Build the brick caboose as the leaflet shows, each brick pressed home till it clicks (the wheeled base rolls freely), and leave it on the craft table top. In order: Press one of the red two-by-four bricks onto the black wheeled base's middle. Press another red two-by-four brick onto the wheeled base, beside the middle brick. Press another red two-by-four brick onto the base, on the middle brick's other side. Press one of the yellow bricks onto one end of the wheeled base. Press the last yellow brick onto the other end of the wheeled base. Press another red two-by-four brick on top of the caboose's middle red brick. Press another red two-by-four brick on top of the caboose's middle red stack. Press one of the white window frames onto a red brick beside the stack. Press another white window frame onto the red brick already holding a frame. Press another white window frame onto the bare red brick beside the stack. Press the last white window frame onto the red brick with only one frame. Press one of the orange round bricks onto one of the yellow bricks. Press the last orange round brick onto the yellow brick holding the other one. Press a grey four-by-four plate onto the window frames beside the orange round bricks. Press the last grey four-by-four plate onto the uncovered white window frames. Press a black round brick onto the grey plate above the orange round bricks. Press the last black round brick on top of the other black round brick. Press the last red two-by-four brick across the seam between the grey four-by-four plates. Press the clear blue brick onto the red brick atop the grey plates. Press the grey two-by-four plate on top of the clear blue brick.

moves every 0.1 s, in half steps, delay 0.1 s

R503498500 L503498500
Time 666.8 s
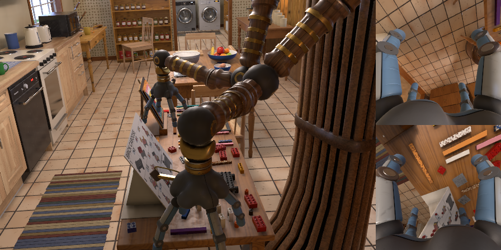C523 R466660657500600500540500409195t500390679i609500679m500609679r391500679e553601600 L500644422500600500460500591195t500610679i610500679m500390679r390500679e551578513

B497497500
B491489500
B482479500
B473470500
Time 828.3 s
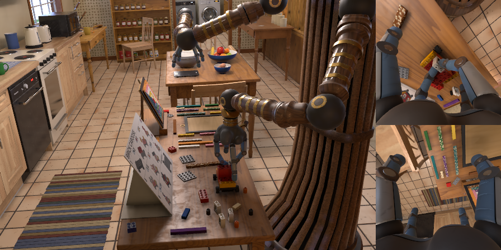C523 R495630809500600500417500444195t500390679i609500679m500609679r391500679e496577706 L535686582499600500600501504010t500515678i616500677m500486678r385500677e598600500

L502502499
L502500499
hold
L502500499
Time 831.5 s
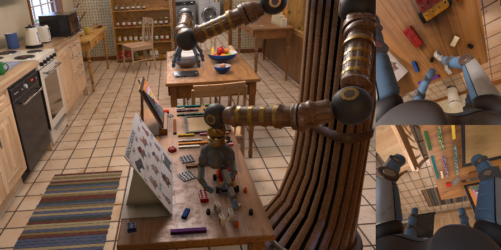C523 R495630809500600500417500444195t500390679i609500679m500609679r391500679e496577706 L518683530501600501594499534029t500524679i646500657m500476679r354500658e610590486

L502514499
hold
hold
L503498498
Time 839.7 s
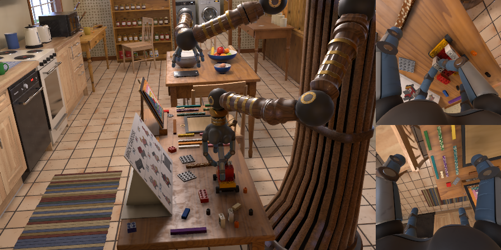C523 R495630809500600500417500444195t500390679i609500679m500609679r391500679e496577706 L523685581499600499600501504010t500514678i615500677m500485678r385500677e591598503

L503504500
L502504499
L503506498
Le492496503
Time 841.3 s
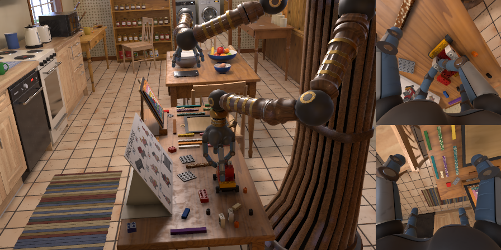C523 R495630809500600500417500444195t500390679i609500679m500609679r391500679e496577706 L523686581499600500600501504010t500514678i615500677m500485678r385500677e591598503

hold
L502500499
hold
hold
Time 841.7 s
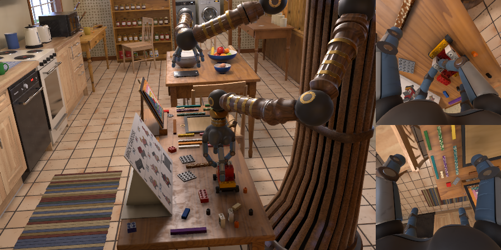C523 R495630809500600500417500444195t500390679i609500679m500609679r391500679e496577706 L523686581499600500600501504010t500514678i615500677m500485678r385500677e591598503

hold
Lt500494497m500509495
Lt500499500m500501500
Lt500501500m500499500
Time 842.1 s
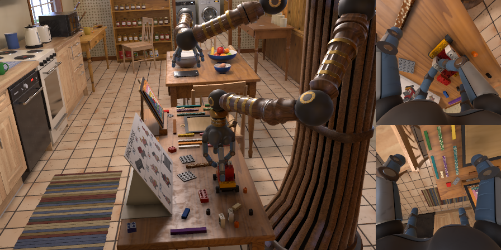C523 R495630809500600500417500444195t500390679i609500679m500609679r391500679e496577706 L523686581499600500600501504011t500515678i615500677m500484678r385500677e591598503

L503500498t500501500m500498500
Lt500502499m500498499
Lt500502499i502500499m500498499r498500499
hold
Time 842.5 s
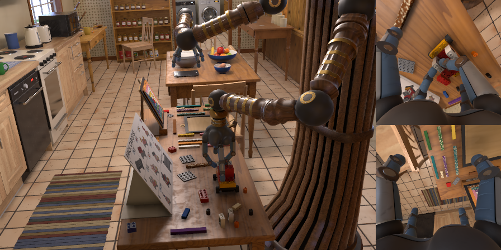C523 R495630809500600500417500444195t500390679i609500679m500609679r391500679e496577706 L523686581499600499600501504016t500517678i615500677m500482678r385500677e591598503

Li505500497m500499500r495500498
L502496499t500502501i515500492m500499501r485500492
L502492499i517500490m500499501r483500491
L502482499t500502501i521500487r483500490
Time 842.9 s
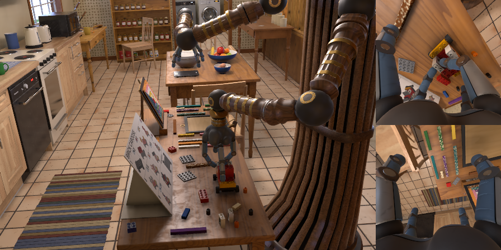C523 R495630809500600500417500444195t500390679i609500679m500609679r391500679e496577706 L523685581499600499600501504019t500519678i628500670m500480679r372500671e591597503

L502472499i516500489r486500490
L502458486t500505500m500495500r488500491
L502444464500498500500i506500495r491500493
L501450438500496500500t500504500e515466462
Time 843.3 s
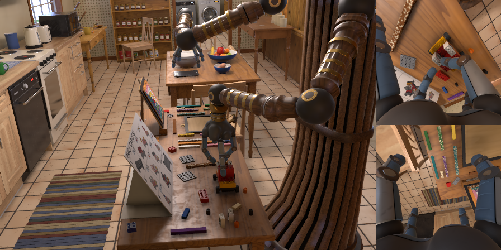C523 R495630809500600500417500444195t500390679i609500679m500609679r391500679e496577706 L523677577499600499600501505026t500523678i644500660m500477679r356500659e592594499

L499472415
L498490403500498500500
L497498399499496498500
L499500401499496498500e537478466
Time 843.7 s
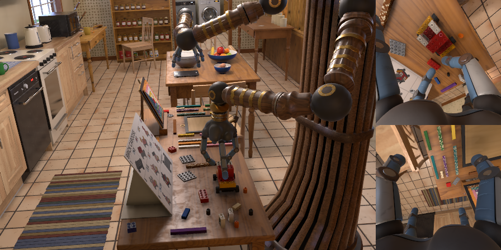C523 R495630808500600500417500444195t500390679i609500679m500609679r391500679e496577706 L522673560499600499600501507030t500525679i645500658m500475679r354500658e598589492

L499500401500496500500e537476469
L497502399500496500500e536480472
L497502399e533482477
L499502401500496500500e529482479
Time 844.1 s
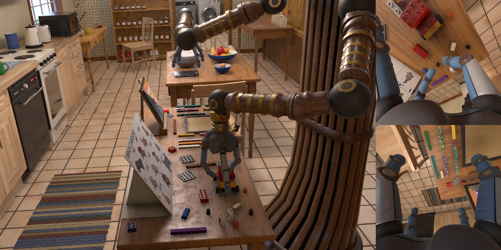C523 R495630809500600500417500444195t500390679i609500679m500609679r391500679e496577706 L521673536500600500600500510030t500525679i645500658m500475679r354500658e610584483

L499504401e526484482
L499514408500498500500e521492488
L498528418500496500500e514500495
L501538438
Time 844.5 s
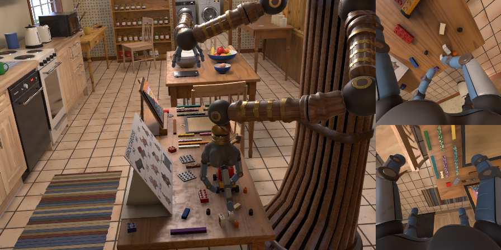C523 R495630809500600500417500444195t500390679i609500679m500609679r391500679e496577707 L520677515500600500599500512030t500525679i645500658m500475679r354500658e616582480

L501542463
L500536483
L501526494
L503514500
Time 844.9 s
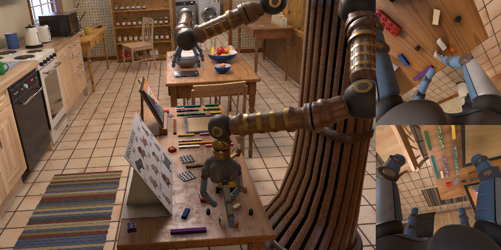C523 R495630809500600500417500444195t500390679i609500679m500609679r391500679e496577707 L520685510500600500599500513030t500525679i645500658m500475679r354500658e616585481

hold
hold
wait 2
L503506498
L503514498
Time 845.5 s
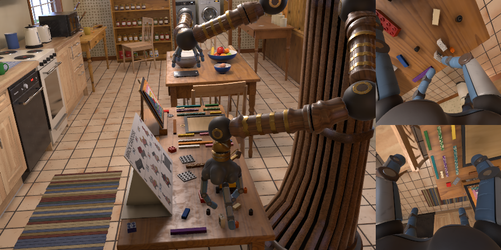C523 R495630809500600500417500444195t500390679i609500679m500609679r391500679e496577707 L520686510500600500599500513030t500525679i645500658m500475679r354500658e616585482

L500522497
L499526496501498502500
L502532496
L503534498e491512511
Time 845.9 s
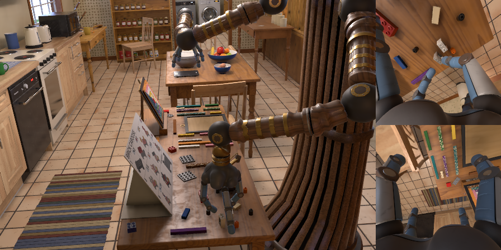C523 R495630809500600500417500444195t500390679i609500679m500609679r391500679e496577707 L520691509500600500599500514030t500525679i645500658m500475679r354500658e616589483

L503528500
L503522498
L503516498
L502508499
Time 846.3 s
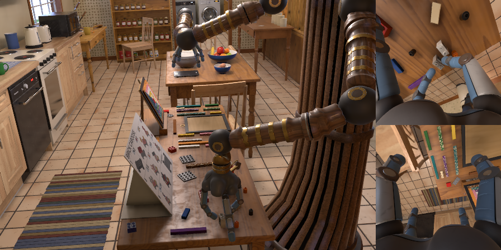C523 R495630809500600500417500444195t500390679i609500679m500609679r391500679e496577706 L520697509500600500599500514030t500525679i645500658m500475679r354500658e615590485

hold
hold
Lt500498500m500503500
Lt500496500m500505500
Lt500496500
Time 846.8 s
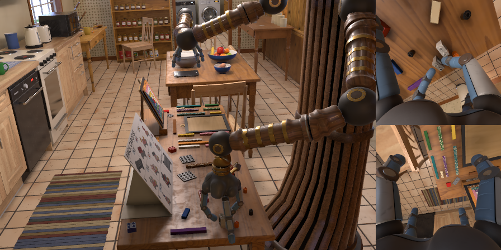C523 R495630809500600500417500444195t500390679i609500679m500609679r391500679e496577706 L520698509500600500599500514029t500524679i645500658m500476679r354500658e615591485

Lt500496500m500505500
Lt500496500m500505500
Lt500496500m500505500
Lt500496500m500506500
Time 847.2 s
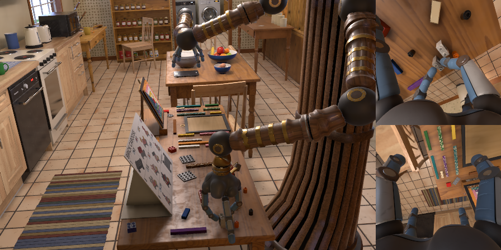C523 R495630809500600500417500444195t500390679i609500679m500609679r391500679e496577706 L520698509500600500599500514017t500518679i645500658m500482679r354500658e615591485

Lt500496500m500506499
Lt500498499m500504498
Lt500494496i497500502m500510494r502500502
Lt500489493i493500506m500517489r506500505
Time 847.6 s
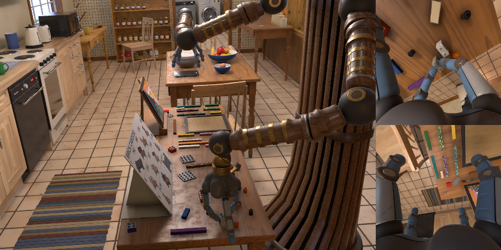C523 R495630809500600500417500444195t500390679i609500679m500609679r391500679e496577706 L520698509500600500599500514012t500517679i645500658m500485679r354500658e615591485

L503500500t500487492i492500506m500518488r510500508
Lt500487493i492500506m500518489
L503494500i492500506r508500506
L502488499i492500505r508500506
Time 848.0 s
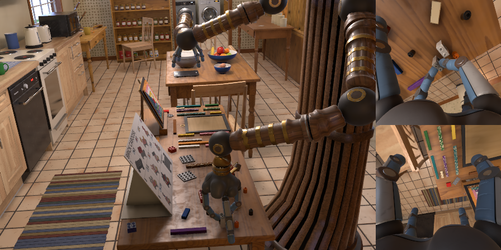C523 R495630809500600500417500444195t500390679i609500679m500609679r391500679e496577706 L520698510500600500599500514010t500516678i636500665m500486678r363500665e615591485

L503482498i492500505r508500505
L503478498i492500505r508500505
L502470499i492500505
L503464500i491500505r507500504
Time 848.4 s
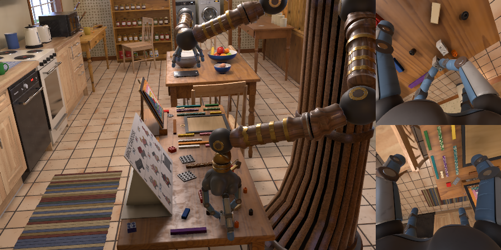C523 R495630809500600500417500444195t500390679i609500679m500609679r391500679e496577706 L520694509499600500599500514010t500516678i627500671m500486678r373500672e616589484

L503462500i492500504e493480490
L502466499
L502474499i495500502r503500501
L502482499
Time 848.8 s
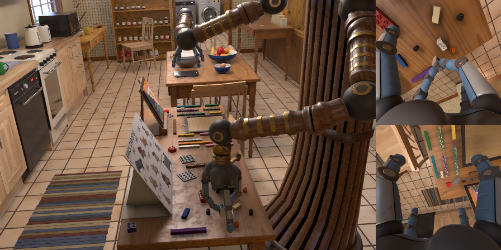C523 R495630809500600500417500444195t500390679i609500679m500609679r391500679e496577706 L520686509500600500599500514010t500516678i618500676m500486678r379500675e617585481

Lm499517490r503500501
Lr504500501
hold
hold
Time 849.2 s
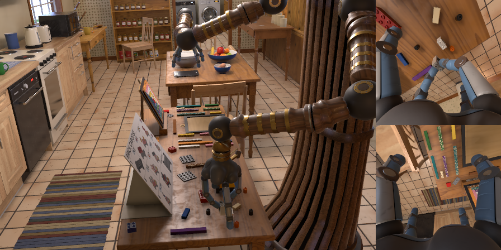C523 R495630809500600500417500444195t500390679i609500679m500609679r391500679e496577706 L520685509500600500599500514010t500516678i616500677m500486678r383500676e617585481

L504482502
L506464508500502500500
L510452525500504500500
L517450545499504498500e490480492
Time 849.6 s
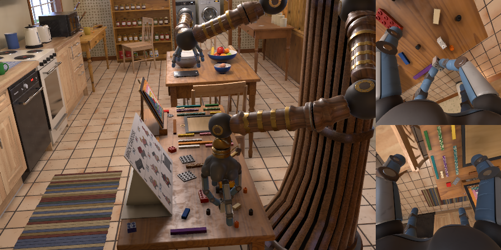C523 R495630809500600500417500444195t500390679i609500679m500609679r391500679e496577707 L520681510500600500599500513010t500516678i616500677m500486678r384500677e617583480

L522460570499506498500e488488496
L527474591502506499500e486502505
L533484602502506499500e481510511
L534486603500508500500
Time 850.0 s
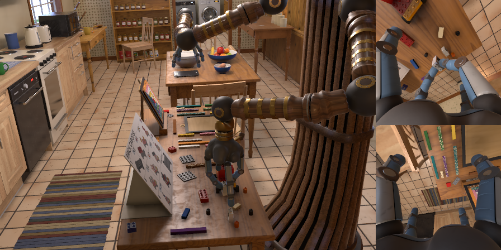C523 R495630809500600500417500444195t500390679i609500679m500609679r391500679e496577707 L525672528500600500600500509010t500516678i616500677m500486678r384500676e615582480

L532488605500508497500
L531490600500506497500
L531494596502506499500
L528498588502506499500e466516524
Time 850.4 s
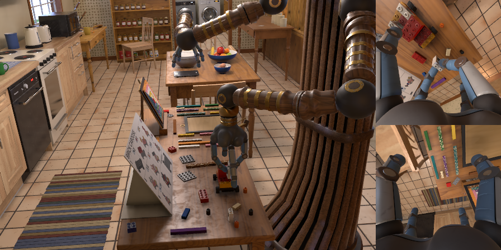C523 R495630809500600500417500444195t500390679i609500679m500609679r391500679e496577706 L532670550500600499600500504010t500516678i616500677m500486678r384500676e610586484

L522506570
L517514549500502500500
L511518526
L507514510
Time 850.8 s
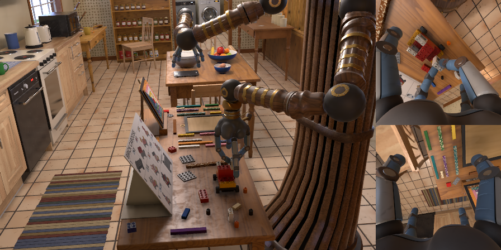C523 R495630809500600500417500444195t500390679i609500679m500609679r391500679e496577706 L536672564501600499600499501010t500516678i616500677m500486678r384500676e605590488

L504508502
hold
hold
hold
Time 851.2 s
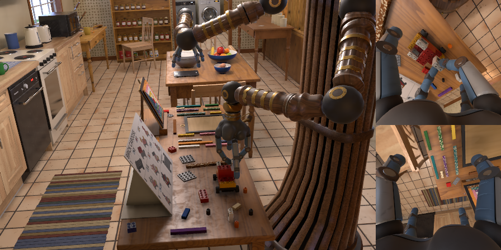C523 R495630809500600500417500444195t500390679i609500679m500609679r391500679e496577706 L536674565501600499600499501010t500516678i616500677m500486678r384500676e605590489

L502504499503502500500
L500510497503504500500
L500516497t500487492m500516490
L500522497
L502526499
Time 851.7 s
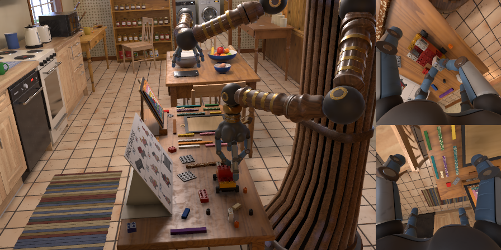C523 R495630809500600500417500444195t500390679i609500679m500609679r391500679e496577706 L536676565501600500600499499010t500515678i616500677m500486678r384500676e606592489

L503526500
L502522499
L503518498
L504512499
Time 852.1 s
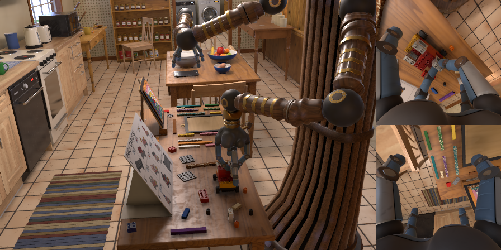C523 R495630809500600500417500444195t500390679i609500679m500609679r391500679e496577706 L535682565501600500600499499010t500515678i616500677m500485678r384500676e607594491

L503506500
L501504502
L502502503
L502502503
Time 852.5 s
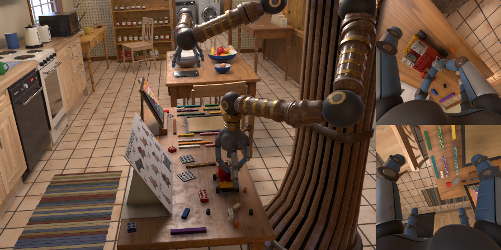C523 R495630809500600500417500444195t500390679i609500679m500609679r391500679e496577706 L536684565501600500600499499010t500515678i616500677m500485678r384500676e607595491

L503502500e493496500
hold
L502502499
L503504500
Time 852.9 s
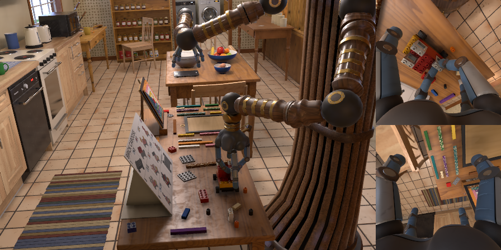C523 R495630809500600500417500444195t500390679i609500679m500609679r391500679e496577706 L536684565501600500600499499010t500515678i616500677m500485678r384500676e606594491

hold
L503504498
L503508498
hold
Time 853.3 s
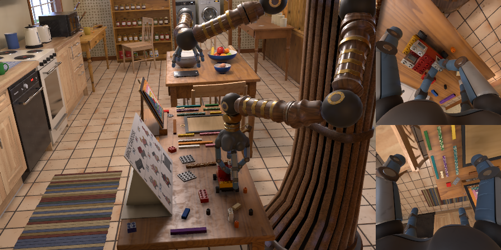C523 R495630809500600500417500444195t500390679i609500679m500609679r391500679e496577706 L536685565501600500600499499010t500514677i616500677m500485678r384500676e606594491

hold
L503500500
L503494500
L503494498
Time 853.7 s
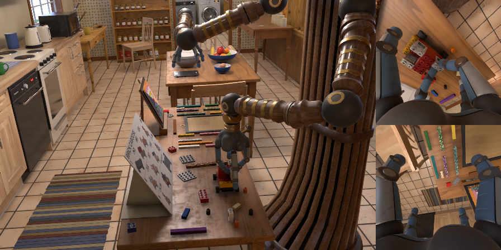C523 R495630809500600500417500444195t500390679i609500679m500609679r391500679e496577706 L536685566501600500600499499010t500514677i616500677m500485678r384500676e606594491

L503494498t500489494m500519490
L506496501
L507498503500498500500
L506500501
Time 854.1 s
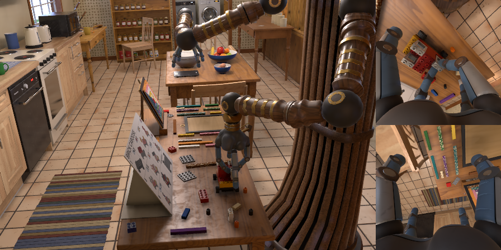C523 R495630809500600500417500444195t500390679i609500679m500609679r391500679e496577706 L536684566501600500600499499010t500515678i616500677m500485679r384500676e607594491

L504502499
L502504499
L502504499
L502506499
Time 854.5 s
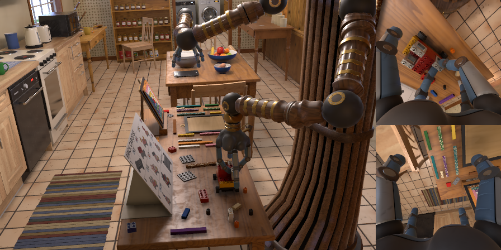C523 R495630809500600500417500444195t500390679i609500679m500609679r391500679e496577706 L536685566501600500600499500010t500515678i616500677m500486679r384500676e607595491

L502508499
hold
hold
hold
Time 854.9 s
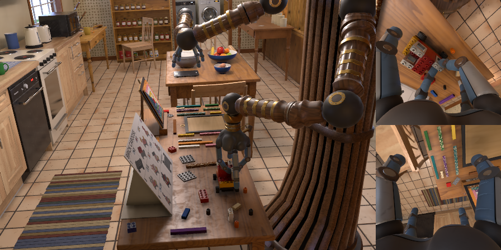C523 R495630809500600500417500444195t500390679i609500679m500609679r391500679e496577706 L536685566501600500600499500010t500515678i616500677m500486679r384500676e607595491

L502502499
L502496499
L502496499
L502496499
L500496497
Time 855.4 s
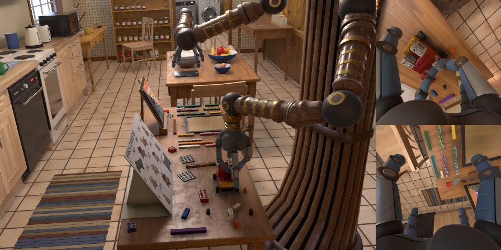C523 R495630809500600500417500444195t500390679i609500679m500609679r391500679e496577706 L536684566501600500600499500010t500515678i616500677m500486679r384500676e607595491

L499498498501498502500
L499500498
L500502500
L502504499
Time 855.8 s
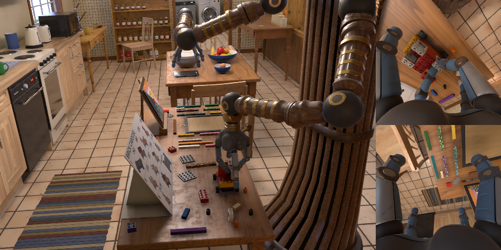C523 R495630809500600500417500444195t500390679i609500679m500609679r391500679e496577706 L536684566500600501600500501010t500515678i616500677m500486679r384500676e607595491

L502504499
L502504499
L503506500
hold
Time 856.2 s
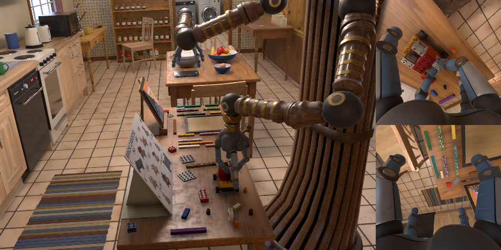C523 R495630809500600500417500444195t500390679i609500679m500609679r391500679e496577706 L535685566500600501600500501010t500515678i616500677m500486679r384500676e607595492

L503504498
hold
hold
hold
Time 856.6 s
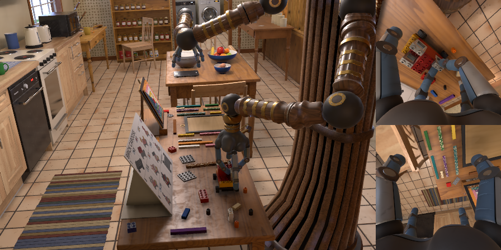C523 R495630809500600500417500444195t500390679i609500679m500609679r391500679e496577706 L535685566500600501600500501010t500515678i616500677m500486679r384500676e607596492

L506502501
L508500504
hold
hold
